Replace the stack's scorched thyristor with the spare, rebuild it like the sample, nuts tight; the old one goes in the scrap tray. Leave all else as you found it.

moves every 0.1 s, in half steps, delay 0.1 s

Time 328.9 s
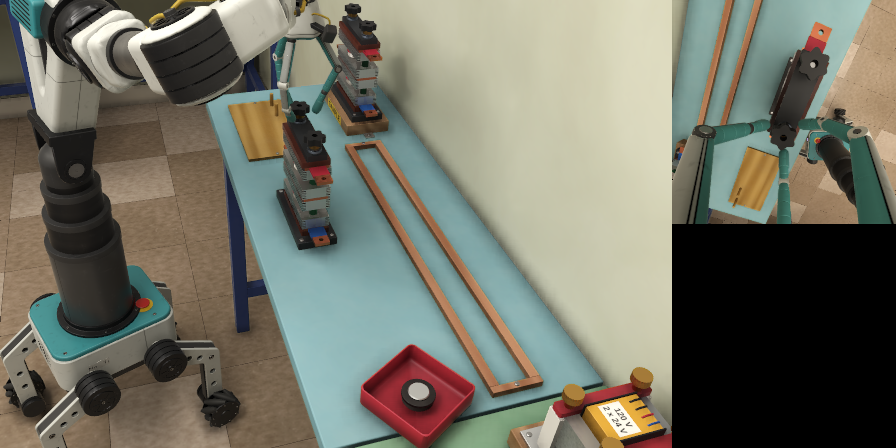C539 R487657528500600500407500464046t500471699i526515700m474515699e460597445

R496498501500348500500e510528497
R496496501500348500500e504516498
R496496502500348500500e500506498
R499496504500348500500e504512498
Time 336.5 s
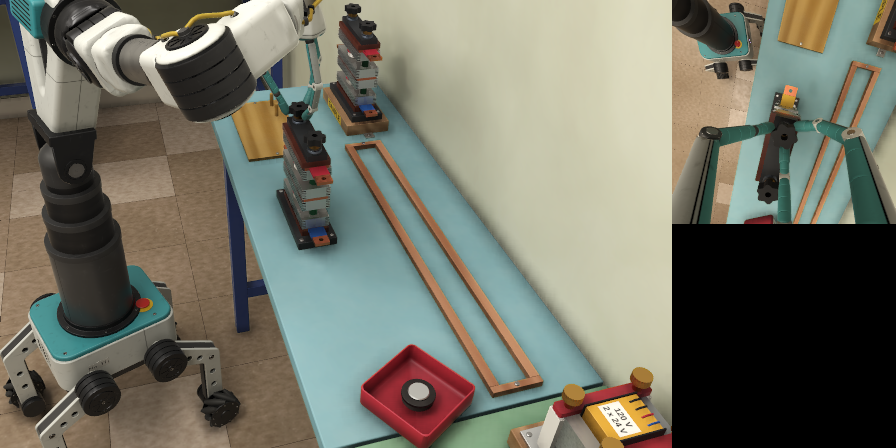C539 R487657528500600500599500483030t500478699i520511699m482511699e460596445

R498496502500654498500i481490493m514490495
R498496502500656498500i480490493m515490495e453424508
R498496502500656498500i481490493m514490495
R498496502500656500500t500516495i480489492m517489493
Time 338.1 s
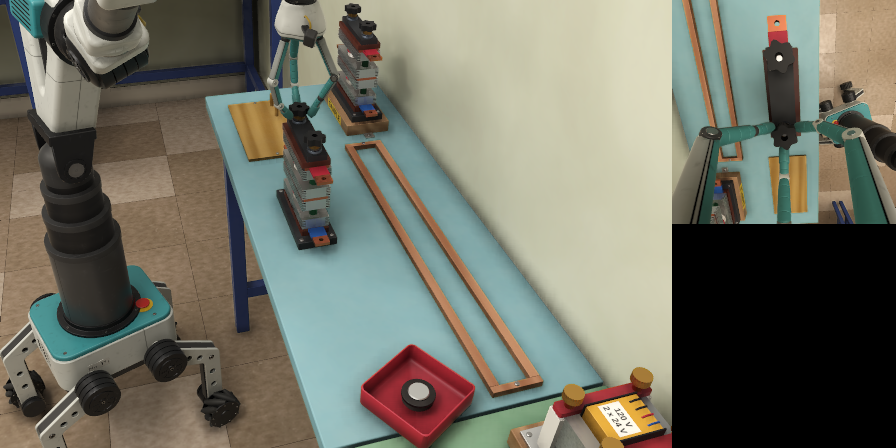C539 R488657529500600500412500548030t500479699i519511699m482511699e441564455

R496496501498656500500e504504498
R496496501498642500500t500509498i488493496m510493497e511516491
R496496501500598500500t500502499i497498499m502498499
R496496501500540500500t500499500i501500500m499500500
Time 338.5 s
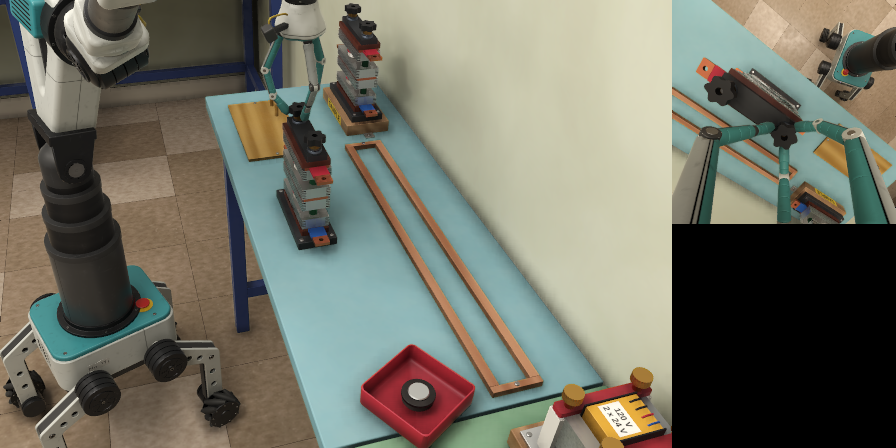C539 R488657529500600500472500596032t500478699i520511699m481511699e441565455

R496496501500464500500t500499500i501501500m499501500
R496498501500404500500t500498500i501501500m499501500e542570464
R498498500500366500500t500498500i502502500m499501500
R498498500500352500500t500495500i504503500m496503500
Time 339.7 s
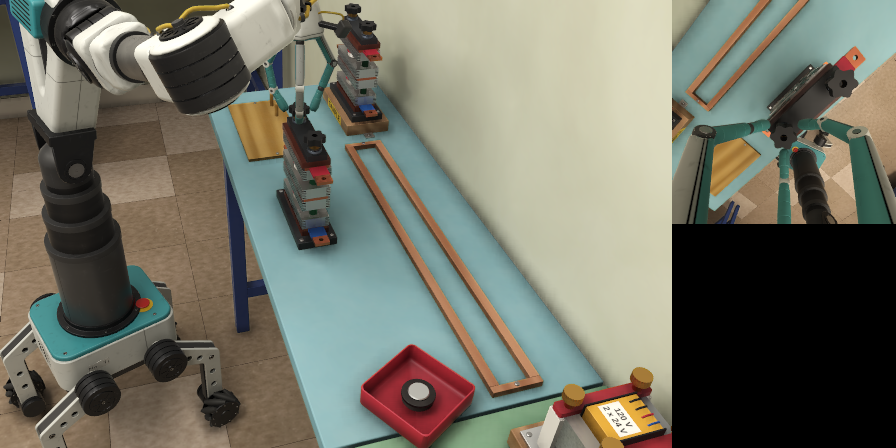C539 R488657528500600500430500429046t500471699i525515700m475515699e461599445

R496496502500346500500e506516497
R496496502500346500500e506516497
R496498502500344500500e499506496
R496498502500344500500e498502496
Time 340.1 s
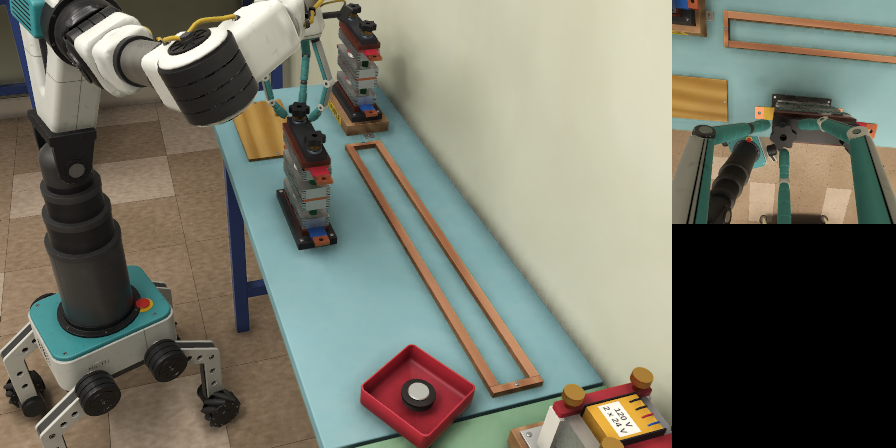C539 R487657528500600500509500400046t500471699i525515700m475515699e462600445

R498498502500344500500e502508500
R496496502500346500500e500506498
R498496502502346500500e499512496
R498496502502346500500t500503500i496498500m503498500e499512496
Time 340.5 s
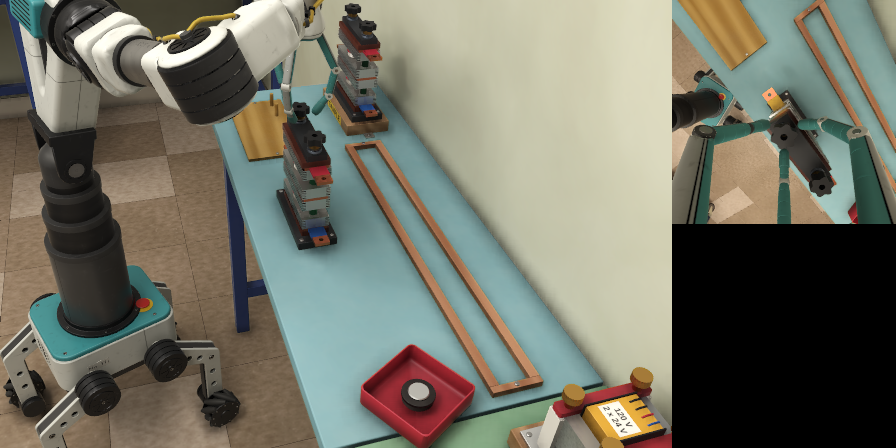C539 R487657528500600500582500442046t500471699i525515700m475515699e461600445

R496496502500346500500t500509500i496497500m504497500e499508496
R496498502500360500500t500504500i496497500e502510498
R498498502500402500500t500504500i496497500m504498500
Rt500499500i496498500m504498500
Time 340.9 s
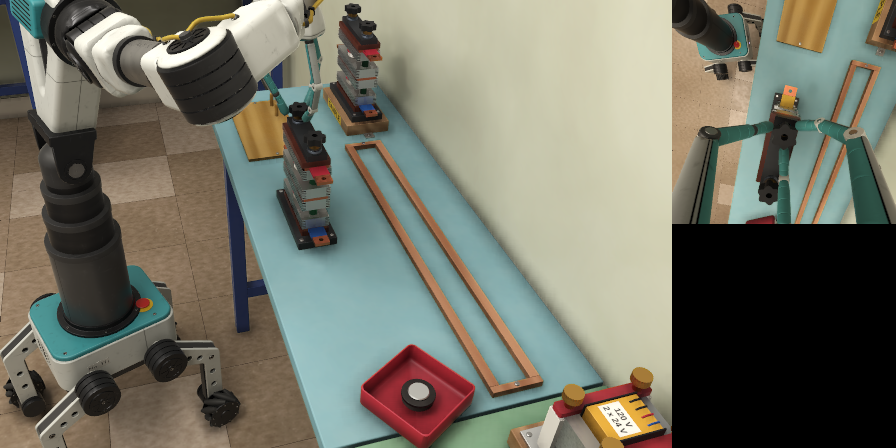C539 R487657529500600500599500516035t500477699i521512700m479512699e461600445

Rt500502500i497498499m502499500
Rt500509498i489493496m509495497
R496496502t500516495i481489492m518490493
Rt500518494i476486491m522488491
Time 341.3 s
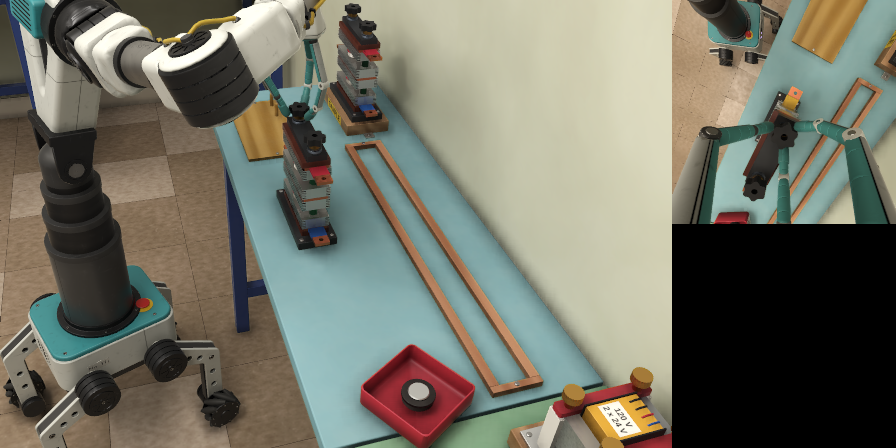C539 R487657529500600500597500524031t500478699i519512699m481511699e462601445

R496496502500534498500t500513496i482489494m517491494
R498496502500582498500e477464497
R498496502500624500500m516490494
R498496502500644500500
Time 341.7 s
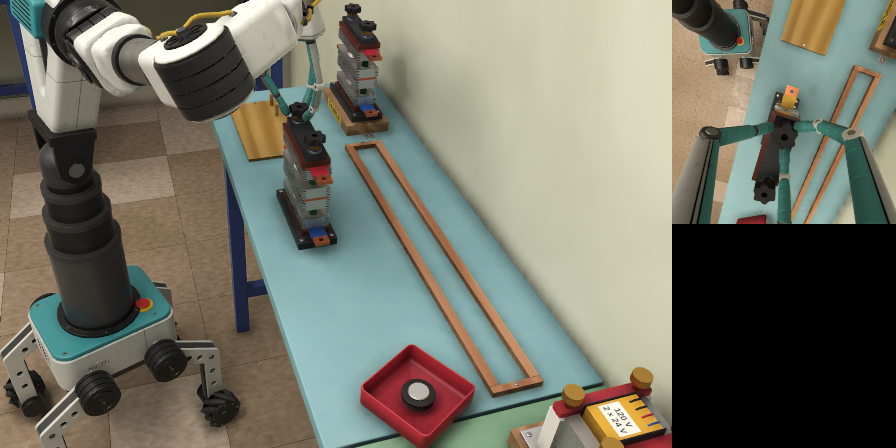C539 R487657528500600500600500490030t500479699i520511699m482511699e459596445

R498496502500652500500e456428506
R498496502500654500500
R498496502500656500500i482491493
R498496502500656500500e450418520
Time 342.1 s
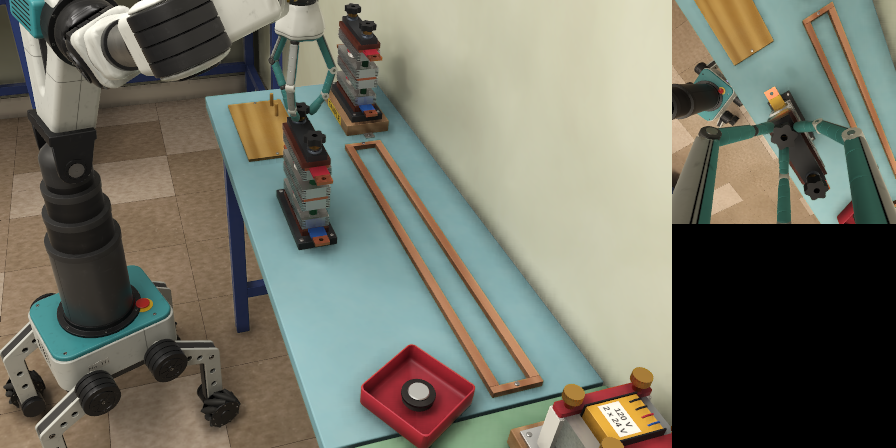C539 R487657529500600500558500419030t500478699i519511699m482511699e452583447

R498496502500656498500i482491494
R498496500500656498500
R498496500500654498500
R498496500500654500500e463444529
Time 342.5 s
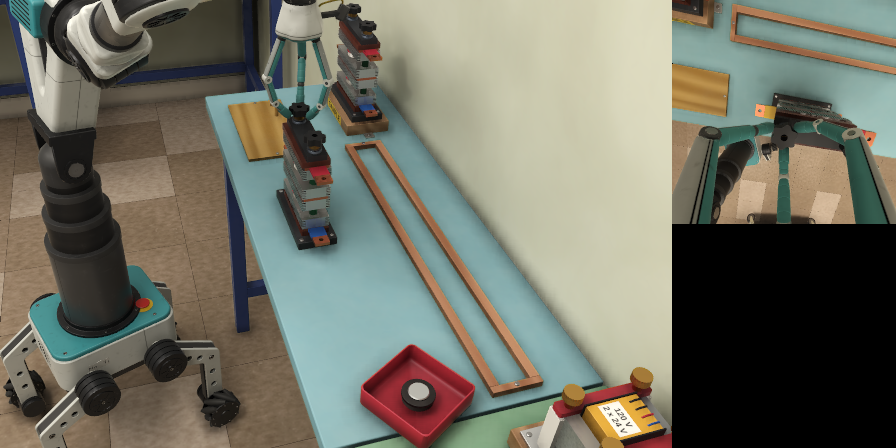C539 R487657529500600500475500403030t500478699i519512699m481510699e444569452

R498496500500656500500i482490494m517491494e480470517
R498496500500656500500t500514495i481489493m518490493e493492505
R498496500500656500500t500513496i482490494m516491494e500502498
R498496500500654500500e500504498
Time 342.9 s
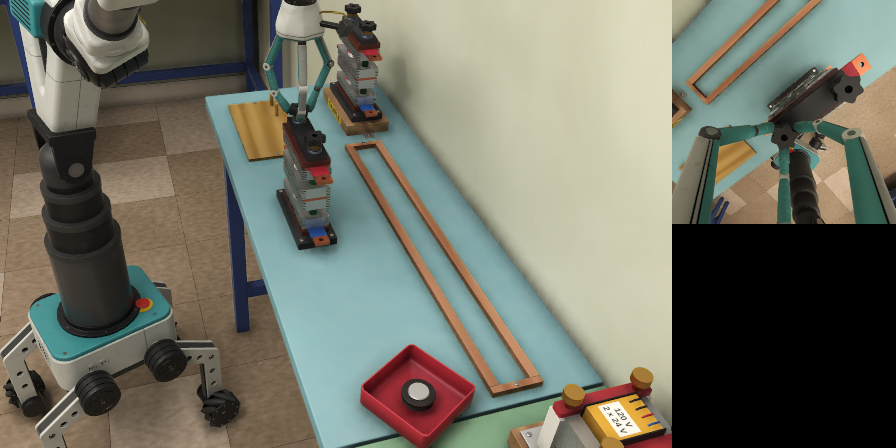C539 R487658529500600500410500457030t500479698i519512699m481511699e441564455

R496496501500654500500t500512497e500502498
R496496501500656500500e498500500
R496496501498656500500e498498500
R496496501498656500500e503506496
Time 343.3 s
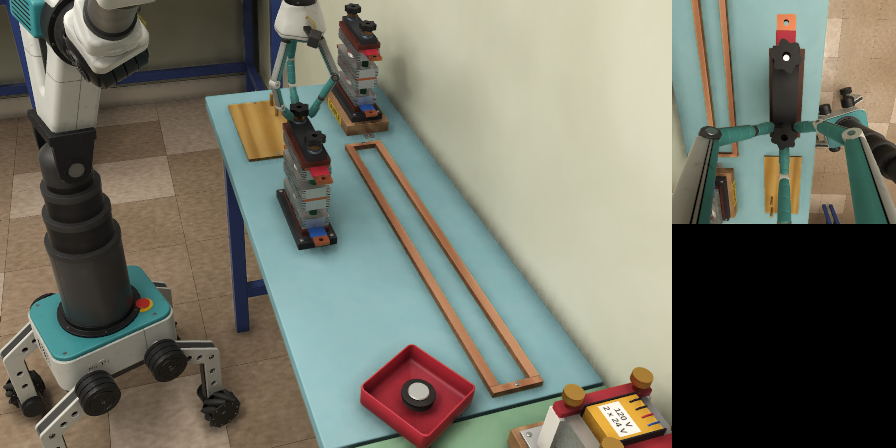C539 R488658529500600500409500541030t500478699i519511699m482511699e440564455

R496496501500656500500e505510495
R496496501500654500500t500511497i484492495m515491495e503508494
R496496501500622500500t500505499i492496498m507496498
R496496501500574500500t500499500i500501500m499500500e498498502
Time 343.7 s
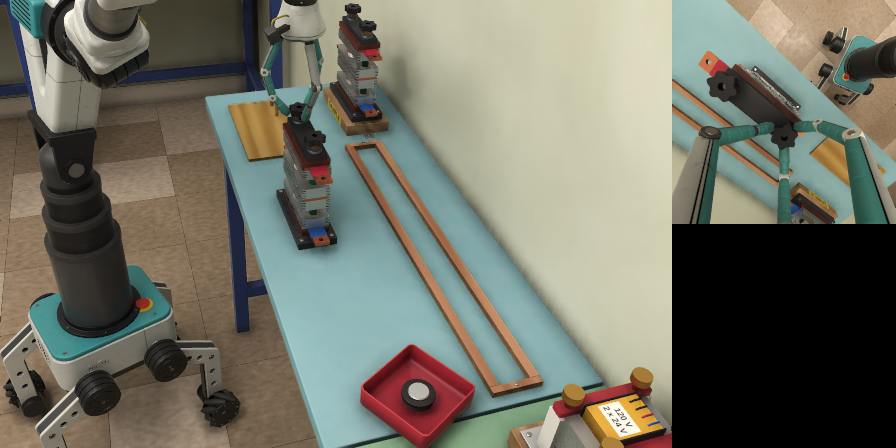C539 R488658529500600500469500595031t500478699i519512699m482511699e441564455

R496496501500500500500t500499500i501501500
R496496501500430500500t500498500i501501500m498500500
R498498500500380500500t500498500i502501500m499501500
R498498500500356500500t500497500i503502500m498502500
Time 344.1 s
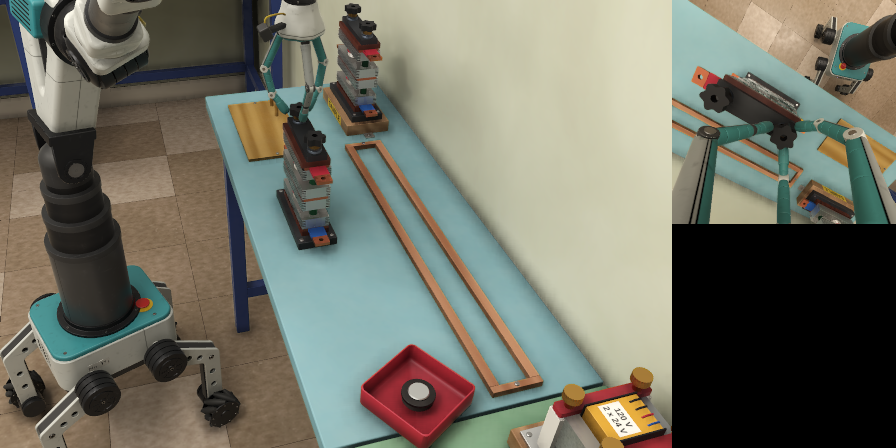C539 R487657529500600500451500587036t500475699i521513700m478512699e444569452

R498498500500348500500t500496500i504502500m496503500
R498498500500346498500
R498498502500346498500
R496498502500346500500t500499500i501500500
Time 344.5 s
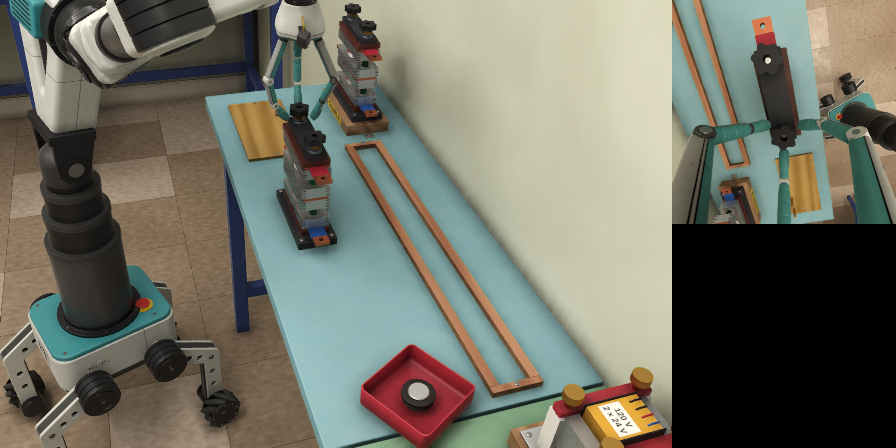C539 R488657529500600500402500520045t500471699i525515700m475515699e452583447

R496498502500346500500
R496498502500344500500
R498496500500344500500
R496496501500344500500e530562496
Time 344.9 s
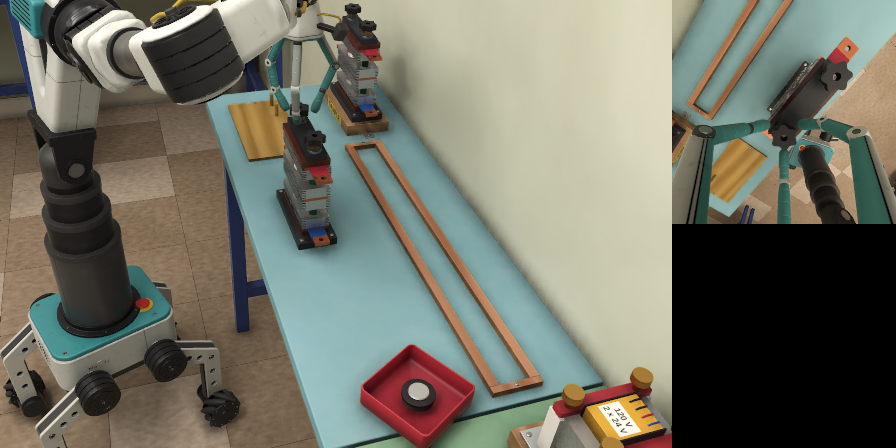C539 R487657529500600500422500438046t500471699i525514700m475515699e459596445

R498496500500346498500e518544496
R496496502500346498500e506518497
R496498502500346500500e508518501
R496498502500344500500e502508500
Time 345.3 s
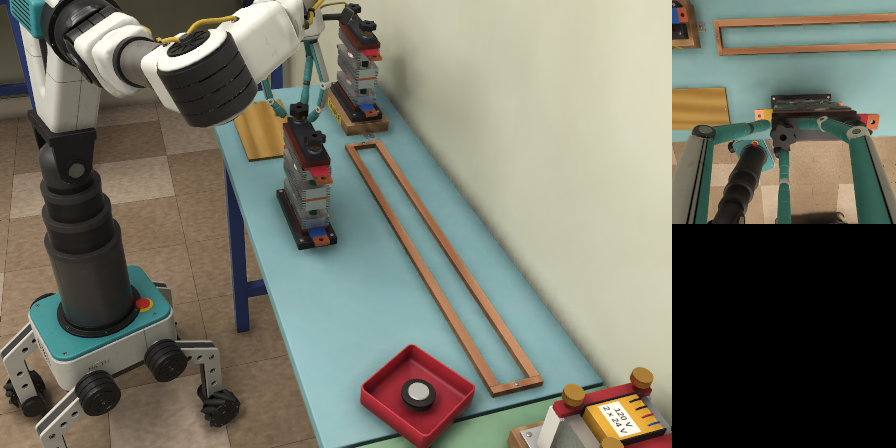C539 R487657528500600500497500400046t500471699i525514700m475515699e461600445

R498498502500344500500e498502498
R498496502500344500500e500506498
R496496502500344500500e498502496
R499496504500344500500i499499500e504514498
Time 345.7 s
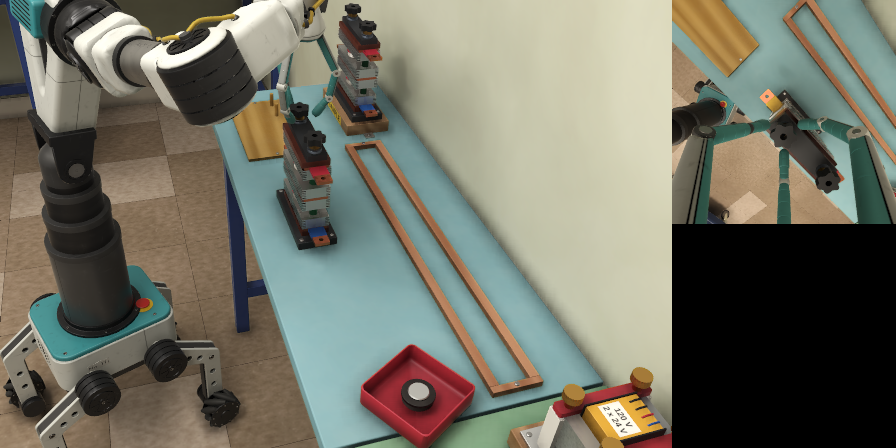C539 R487658528500600500574500433046t500471699i525514700m475515699e461600445

R498496502500346500500t500506501i495498500m505497501e502510498
R496496502500346500500t500509501m508495501e504514498
R496498502500380500500t500504500i495498500m504497500e504514498
R498498502500426500500t500502499i499499499m502499499
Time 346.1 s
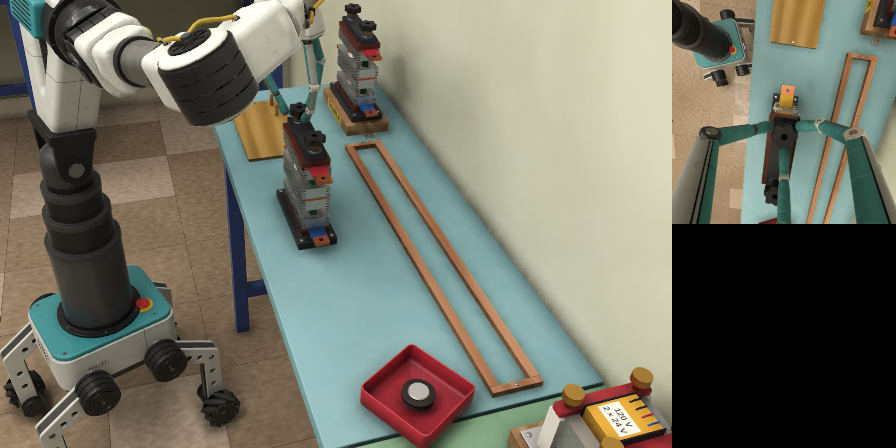C539 R487657528500600500599500510035t500477700i521513700m479511700e462600445

R498498502t500509497i489492496m512494496
Rt500516495i481488493m520489493
Rm518490494
hold
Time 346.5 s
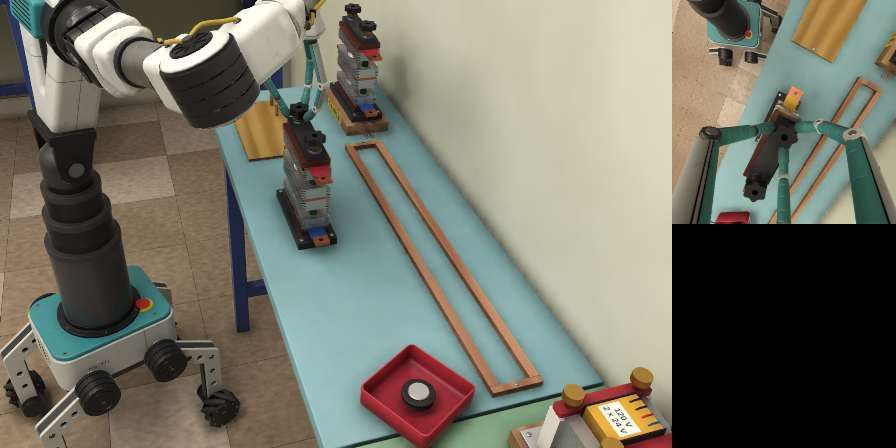C539 R487658528500600500597500524030t500479699i519512699m481510699e462601445

R498496502500514500500i483489494
R498496502500556500500
R498496502500598500500e475460497
R496496502500630500500
R496496502500642500500t500515496i481491494m516489494
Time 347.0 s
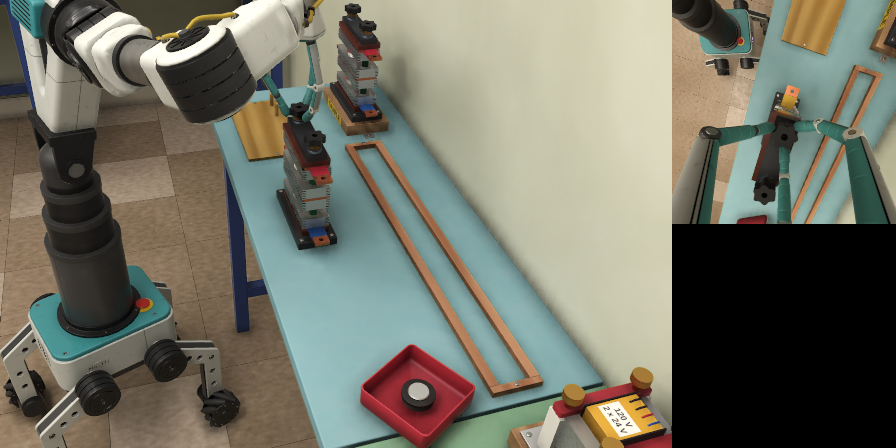C539 R487658528500600500600500491030t500479699i520511699m482511699e459595445

R498496502500646498500t500514496
R498496502500648498500e455426510
R498496502500648498500
R498496502500650500500t500516495i480490493m518488493
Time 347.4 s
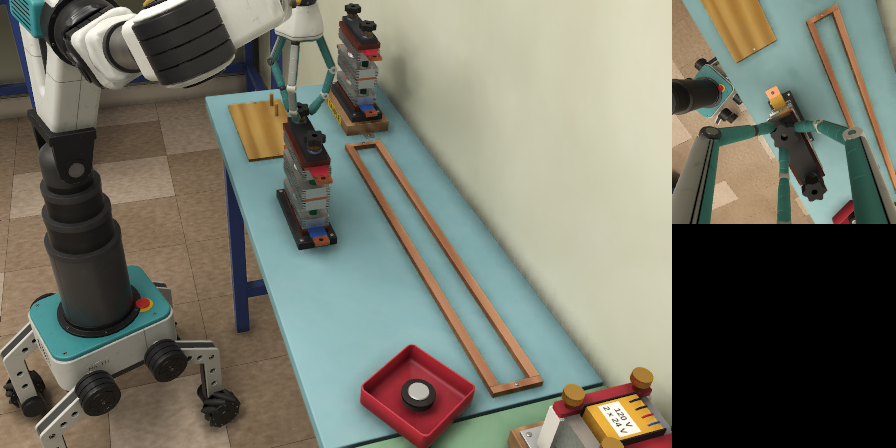C539 R487658529500600500562500422030t500479699i520511699m482511699e452583447

R498496502500650500500t500514496i482491494m516489494e451422524
R500496500500636500500
R498496500500594498500t500516495i480490493m518487493
Ri479490493m519487492
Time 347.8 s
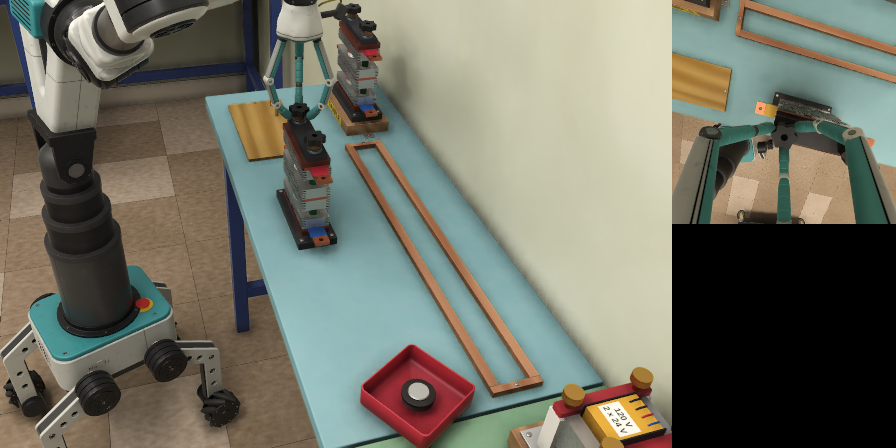C539 R487658529499600500487500401030t500479699i519511699m482511699e445571452

Ri480490493m518487492
Rt500518495i477488492m521486492
Rt500520494i475487491m523484490
R498496500500502500500m523485490
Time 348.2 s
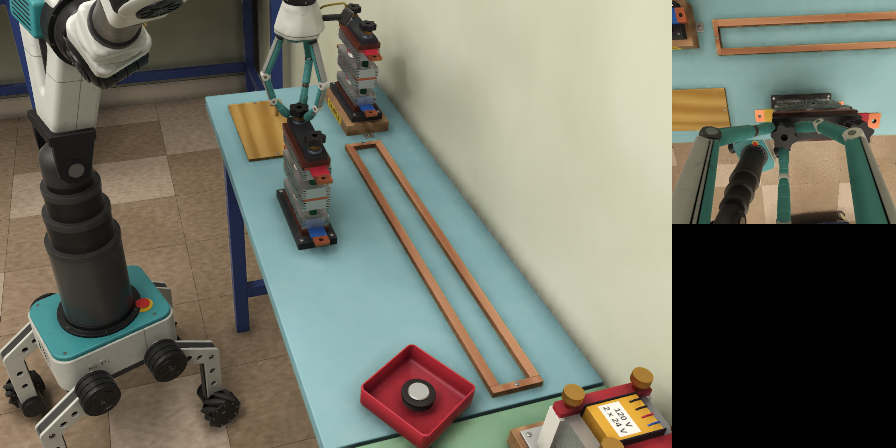C539 R487658529500600500474500403030t500479699i519511699m482510699e444570452

R498496500500534500500t500518494i477488491m522486491
R498496500500582500500i478489492m521486491
R498496500500606500500t500517495i479489493m520487492e478466517
R498496500500602498500t500516495i480490493
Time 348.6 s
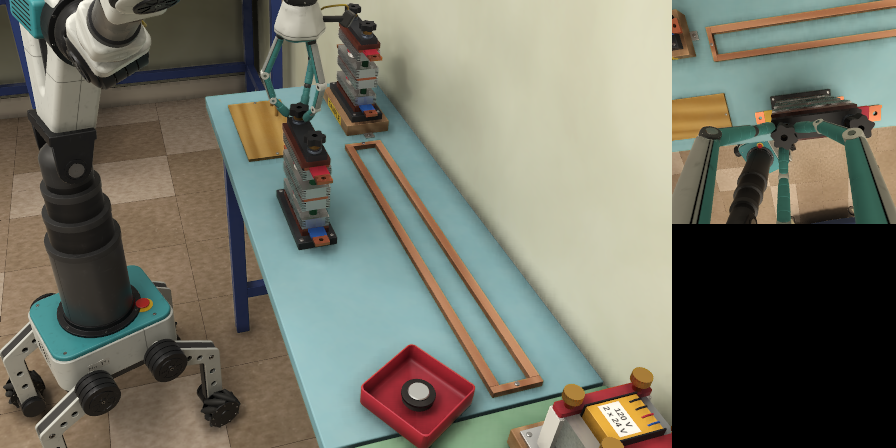C539 R487658529500600500452500412030t500479699i519512699m481510699e442565454

R498496500500584500500t500515496i481490494m518488493e493490505
R498496498500566500500e500502498
R498496500500546500500i480490493m519487492e507512491
hold
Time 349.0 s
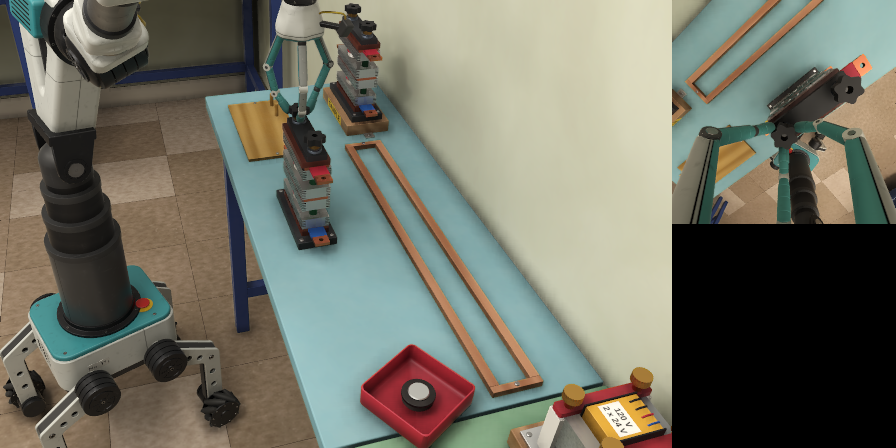C539 R487658529500600500417500444030t500479699i519512699m481511699e441564455

hold
hold
hold
R498496500500548500500e500502498
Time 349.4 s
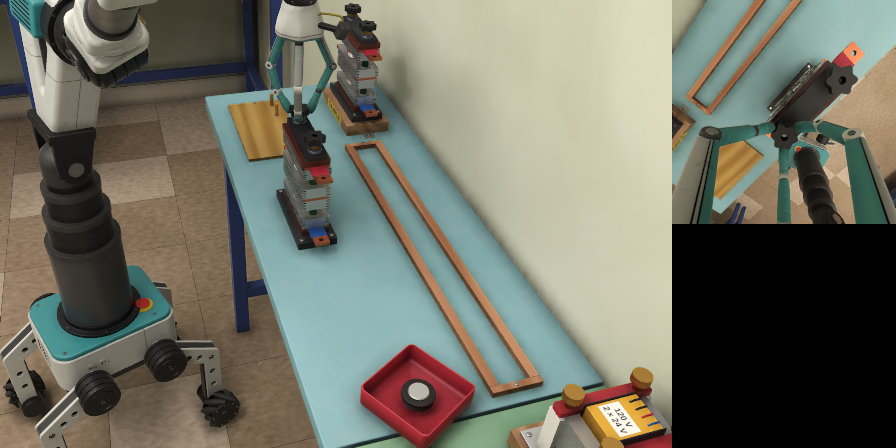C539 R487658529500600500413500450030t500479699i519512699m481510699e441564455

R498496500500594500500e501506496
R498496498500612500500e496498501
R496496499500600500500e498500500
R496496501500578500500e502502498
